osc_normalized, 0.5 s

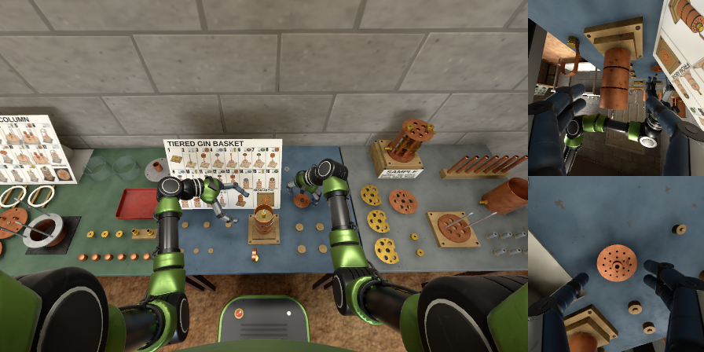R 539 -154 51, -1 -1 -100, -41 -91 1, 77, tips 0 -48 146, 12 46 147, -12 47 147. L 451 85 150, -29 -81 -51, 94 -33 -1, 85, tips 0 52 146, 12 -50 147, -12 -50 147. Base. Head 0 58. Camera 103 0 912, 53 0 -85, 0 -100 0

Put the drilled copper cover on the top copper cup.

[-0.002, -0.005, -0.009, 0.003, -0.008, 0.000, -0.23, 0.000, 0.000, 0.000, 0.000, 0.000, 0.000, 0.000, 0.000, 0.000, 0.000, 0.000, 0.000, 0.000, 0.000, 0.000, -0.35, 0.000, 0.000, 0.000, 0.000, 0.000, 0.000, 0.000, 0.000, 0.000, 0.000, 0.000, 0.000, 0.000, 0.000]
